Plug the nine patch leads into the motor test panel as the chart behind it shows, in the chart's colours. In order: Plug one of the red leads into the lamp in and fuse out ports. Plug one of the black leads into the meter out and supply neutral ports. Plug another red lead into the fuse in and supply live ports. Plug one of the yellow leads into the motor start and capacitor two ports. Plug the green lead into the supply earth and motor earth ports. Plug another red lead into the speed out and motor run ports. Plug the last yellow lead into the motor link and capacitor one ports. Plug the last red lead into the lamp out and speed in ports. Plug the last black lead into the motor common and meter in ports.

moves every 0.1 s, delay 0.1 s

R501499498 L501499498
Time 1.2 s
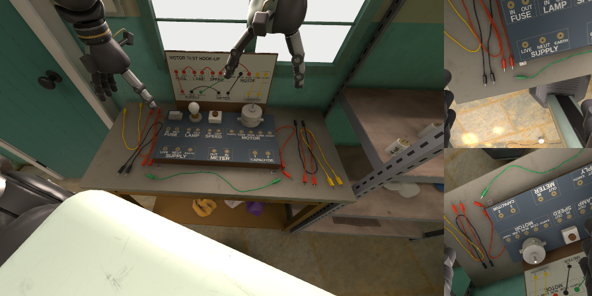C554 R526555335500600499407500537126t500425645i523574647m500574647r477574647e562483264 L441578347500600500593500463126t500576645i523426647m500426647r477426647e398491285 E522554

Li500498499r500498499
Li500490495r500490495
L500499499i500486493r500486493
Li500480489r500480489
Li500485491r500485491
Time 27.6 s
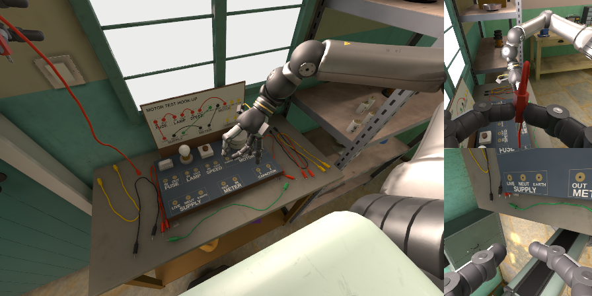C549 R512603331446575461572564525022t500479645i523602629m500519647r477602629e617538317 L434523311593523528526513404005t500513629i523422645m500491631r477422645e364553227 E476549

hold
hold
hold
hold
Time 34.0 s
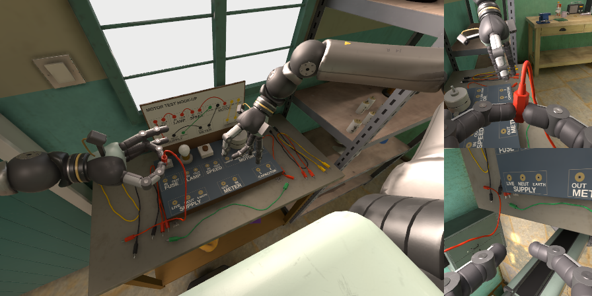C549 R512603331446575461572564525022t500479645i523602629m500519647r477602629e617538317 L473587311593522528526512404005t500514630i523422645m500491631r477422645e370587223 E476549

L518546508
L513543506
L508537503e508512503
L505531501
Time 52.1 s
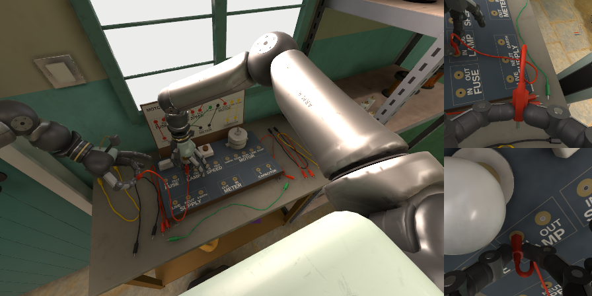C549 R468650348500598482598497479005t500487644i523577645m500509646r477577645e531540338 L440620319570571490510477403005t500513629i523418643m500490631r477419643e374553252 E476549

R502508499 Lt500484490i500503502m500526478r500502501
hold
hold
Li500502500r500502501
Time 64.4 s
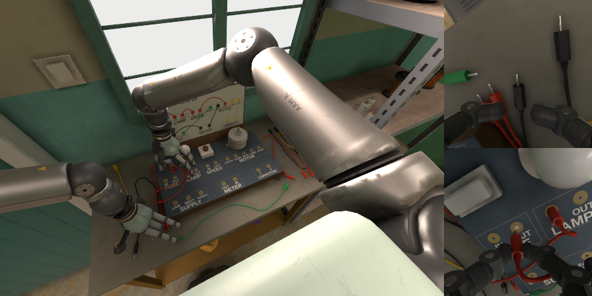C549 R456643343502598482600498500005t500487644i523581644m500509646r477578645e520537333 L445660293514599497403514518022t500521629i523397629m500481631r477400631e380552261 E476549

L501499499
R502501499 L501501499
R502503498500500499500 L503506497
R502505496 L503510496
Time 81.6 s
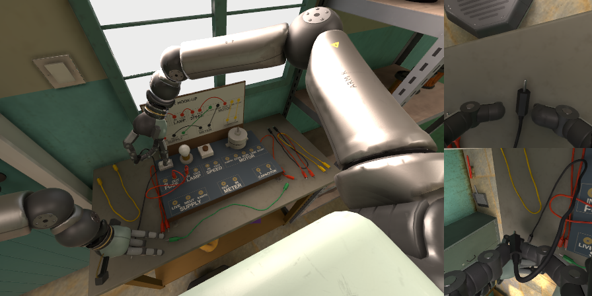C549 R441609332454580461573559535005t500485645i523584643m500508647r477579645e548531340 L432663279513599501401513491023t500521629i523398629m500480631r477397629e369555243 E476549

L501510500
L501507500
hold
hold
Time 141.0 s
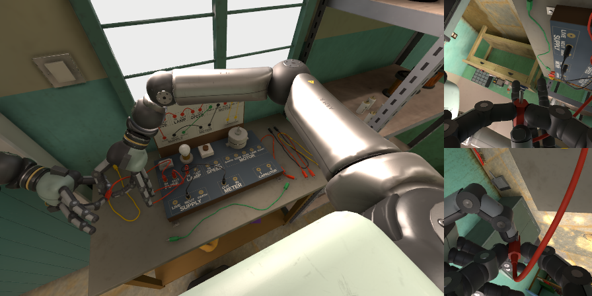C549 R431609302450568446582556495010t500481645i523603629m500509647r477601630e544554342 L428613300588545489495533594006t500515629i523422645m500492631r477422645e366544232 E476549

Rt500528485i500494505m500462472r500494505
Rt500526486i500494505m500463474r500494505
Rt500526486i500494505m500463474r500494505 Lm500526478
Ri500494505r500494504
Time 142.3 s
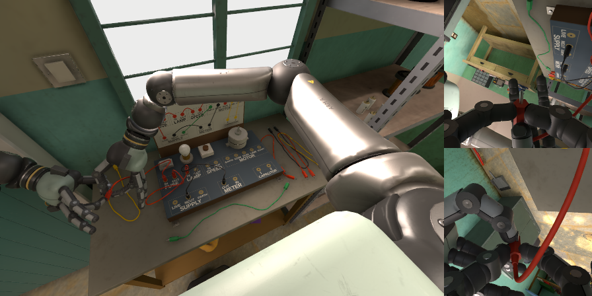C549 R431609302450568446583556495005t500484644i523586642m500508645r477583643e544554342 L428613300588546489495533594006t500515629i523422645m500492631r477422645e366543232 E476549

R502498500i500498501r500498501
Ri500497501 Lt500492495m500515490
Ri500496502 Lt500500501m500501500
Ri500497501 Lt500501500m500499500
Ri500497501r500498500
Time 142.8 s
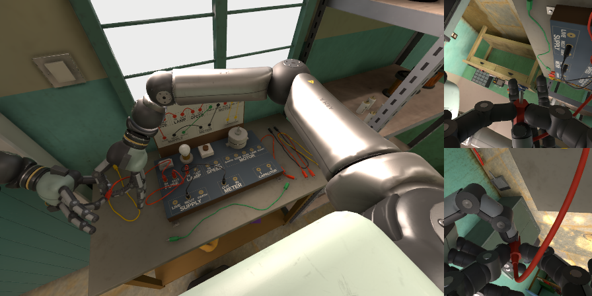C549 R431609302451568446583556495005t500485644i523580644m500508645r477581644e544554342 L428613300588546489495533594006t500516629i523422645m500492631r477422645e366543232 E476549

Lt500501500m500499500
Rr500498501 Lt500502500m500499500
Lt500506500i500498499m500495500r500498499
Lt500509501i500487493m500488499r500488493
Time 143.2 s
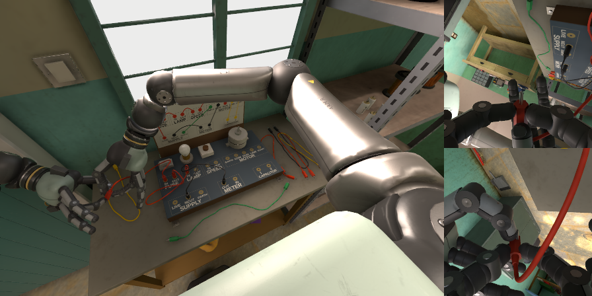C549 R431609302450568446583556495005t500485644i523577645m500508645r477579644e544554342 L428613300588546489495533594009t500517629i523422645m500490631r477422645e366543232 E476549

Lt500507500i500484491r500486492
Lt500502500i500485491m500494500r500486492
Lt500499500i500488491m500499500r500489493
Lt500497500i500490492m500501500r500491493
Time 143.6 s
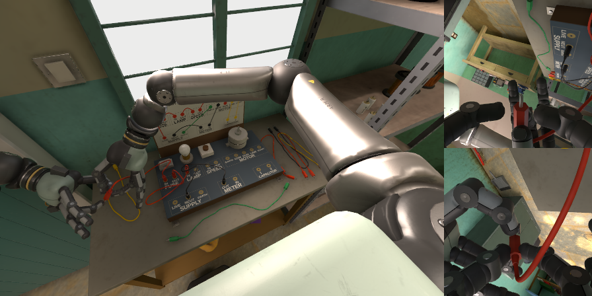C549 R431609302450568446582556495005t500485644i523577645m500508645r477578645e544554342 L428613300588545489495533594026t500524629i523408638m500480631r477409638e366544232 E476549

Lr500492493
Lr500494495
Lr500497498
Li500499499
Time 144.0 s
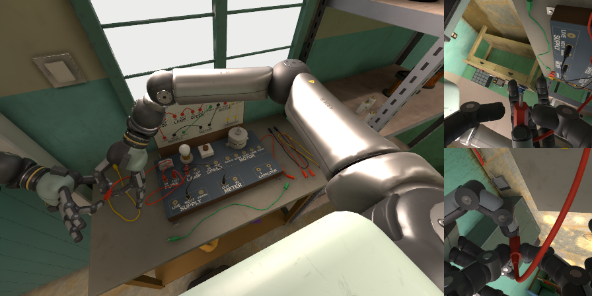C549 R431609302450568446582556495005t500485644i523577645m500508645r477578645e544554342 L428613300588545489495533594023t500521629i523399630m500480631r477399630e366544232 E476549

Lr500499500
R506497502 L496501499
R514494507 L485505498
R524494513502501496500e515486501 L482506498497498502500
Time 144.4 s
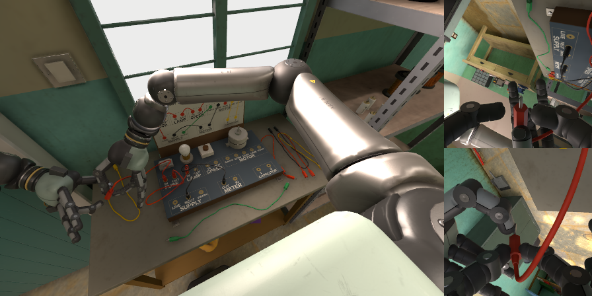C549 R433608303450568446582556495005t500485644i523577645m500508645r477578645e545554342 L427614300588545489495533594023t500521629i523398629m500481631r477398630e366543232 E476549

R532497515505502489500 L487505499492495507500r500499499
R539501516507503484500 L490505499489492510500
R543507517508503483500 L491505499488491511500
R543517517509504483500 L490505501488490511500
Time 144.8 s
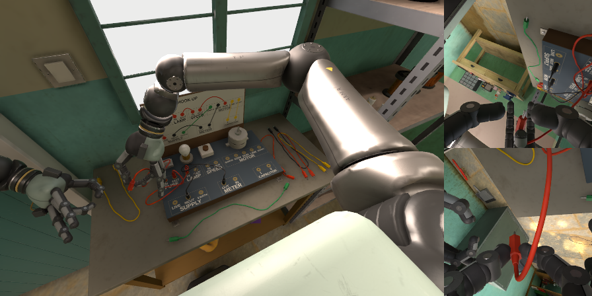C549 R449609311463581454592539496005t500485644i523577645m500508645r477578645e552544343 L419617299584554491481544588023t500521629i523398629m500481631r477399630e367541232 E476549

R537529514510504483500 L490506503488490511500
R529539510510504482500 L491509503489489511500
R519544507510504483500 L491510504489489511500
R510543504511505484500 L491511504489488510500
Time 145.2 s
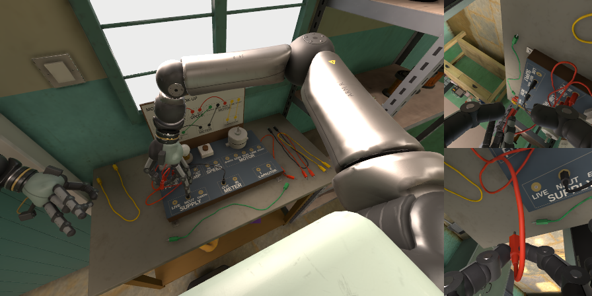C549 R462625316483593468599516494005t500485644i523577645m500508645r477578645e548542342 L414621301575566493460554574023t500521629i523398629m500481631r477399630e367540232 E476549

R505538501512505484500 L492511506490488510500
R503532499509504488500 L494511506491488510500
R502526499 L495511507491488510500
R503517500502500499500 L496512508491487510500
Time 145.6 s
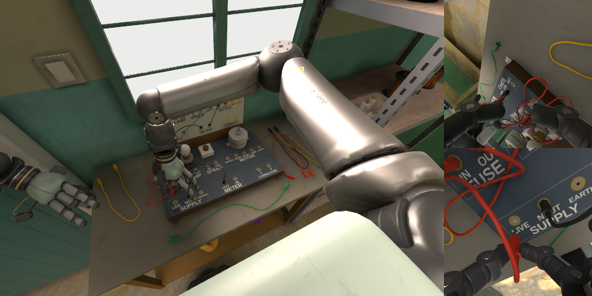C549 R463639317498598480599500489005t500485644i523577645m500508645r477578645e537544340 L411626304567574496442556559023t500521629i523398629m500481631r477399631e368541233 E476549

R503507500501500500500 L497511510492487510500
L496511509492486510500
L494511508492485510500e503498509
L493510509493485510500
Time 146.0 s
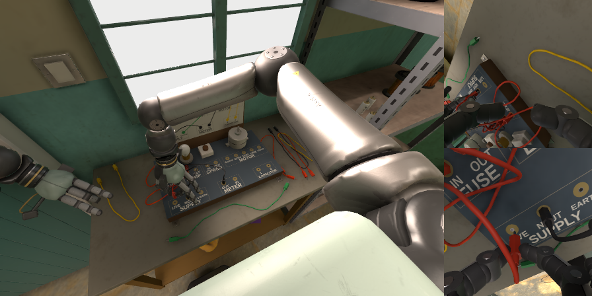C549 R463642317498598481599500489005t500485644i523577645m500508645r477578645e535547340 L408632308557582498424553538023t500521629i523398629m500481631r477399631e368542236 E476549

L493510510494485510500
L494510509494485509500
L493509510494485509500
L493508510495485509500
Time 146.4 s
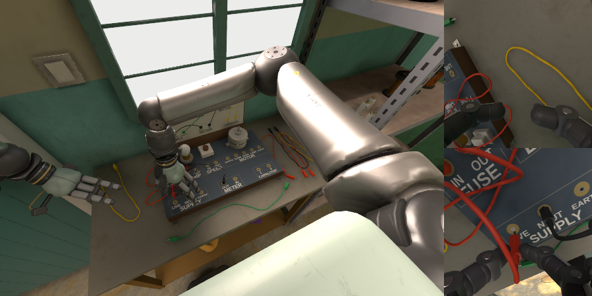C549 R463642317498598481599500489005t500485644i523577645m500508645r477578645e535547340 L404636312545589501411544515023t500521629i523398629m500481631r477399631e369542239 E476549

L493509510496484509500
L492509509496484509500
L492508510496484509500
L493507511497484508500
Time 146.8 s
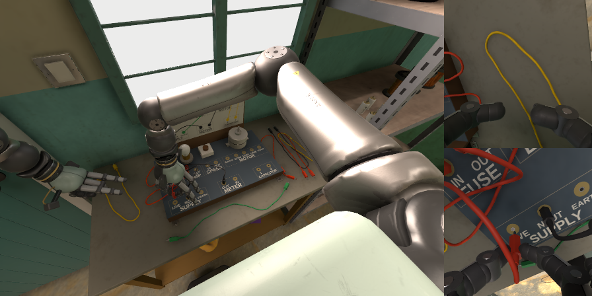C549 R463642317498598481599500489005t500485644i523577645m500508645r477578645e535547340 L400641317530595504406531487023t500521629i523398629m500481631r477399631e371543244 E476549

L492508510498483508500
L492508510498483509500
L492507510499484509500
L492506511499484508500e507502514
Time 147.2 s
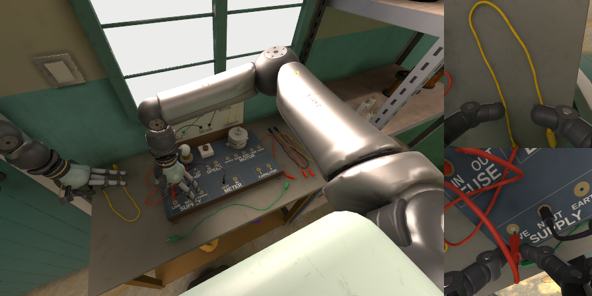C549 R463642317498598481599500489005t500485644i523577645m500508645r477578645e535547340 L396644322518598507408520466023t500521629i523398629m500481631r477399631e372544247 E476549

L492507511500483508500e508501515
L492507511501483508500
L492507510501483508500
L486510516501487506500
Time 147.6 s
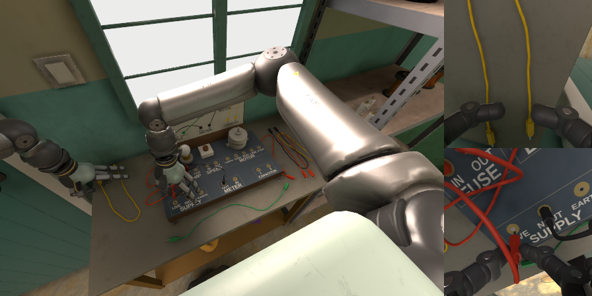C549 R463643317498598481599500489005t500485644i523577645m500508645r477578645e535547340 L392648327505599510418510444023t500521629i523398629m500481631r477399631e375545252 E476549

L478516526
L474519531500498501500
L475517529
L480512525
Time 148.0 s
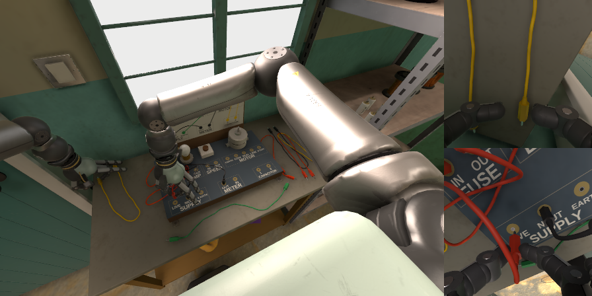C549 R463643317498598481599500489005t500485644i523577645m500508645r477578645e535547340 L381657339501599510424507436023t500521629i523398629m500481631r477399631e383552264 E476549

L484508520
L490504513
L496502505
hold
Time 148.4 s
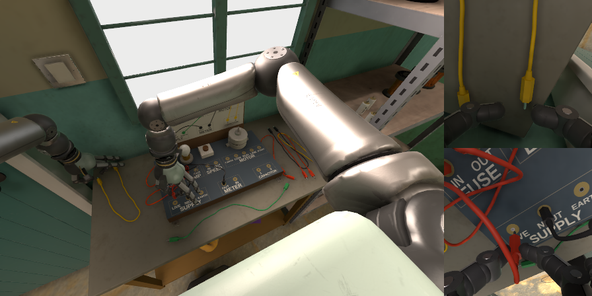C549 R463643317498598481599500489005t500485644i523577645m500508645r477578645e535547340 L376659345500599510423507436023t500521629i523398629m500481631r477399631e388556269 E476549

hold
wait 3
R501500499
hold
hold
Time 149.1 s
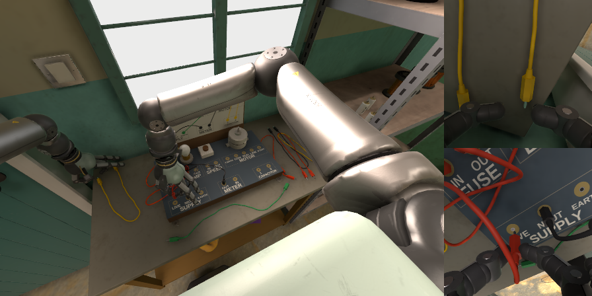C549 R463643317498598481599500489005t500485644i523577645m500508645r477578645e535547340 L376660346500599511423507436023t500521629i523398629m500481631r477399631e388556270 E476549

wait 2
R500502498 L500503496
R499504496500500499500 L499507495
R498505495500500498500 L500511496
R498505496 L500511498
